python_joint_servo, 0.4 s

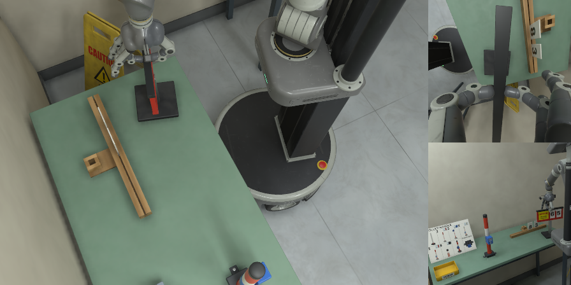R joints -49 11 -53 115 -7 65 -25, 513 9 271, 4 0 -100, 100 -3 4, 15, tips 0 -21 154, 30 95 176, 0 17 158, -30 99 175. Torso joints 761. Base. Camera 483 738 1310, -10 -39 -92, -98 20 2
arm.servo_j([-0.863, 0.200, -0.925, 2.012, -0.114, 1.140, -0.435])
arm.gripper.move(0.015)
arm.move_thumb(0.000, -0.021, 0.154)
arm.move_index(0.030, 0.095, 0.176)
arm.move_middle(0.000, 0.017, 0.158)
arm.move_ring(-0.030, 0.099, 0.175)
torso.move(0.761)
base.move(0.000, 0.000, 0.000)

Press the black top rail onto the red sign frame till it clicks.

arm.servo_j([-0.869, 0.183, -0.927, 2.002, -0.143, 1.166, -0.428])
arm.gripper.move(0.029)
arm.move_thumb(0.000, -0.031, 0.154)
arm.move_index(0.030, 0.104, 0.172)
arm.move_middle(0.000, 0.027, 0.158)
arm.move_ring(-0.030, 0.106, 0.171)
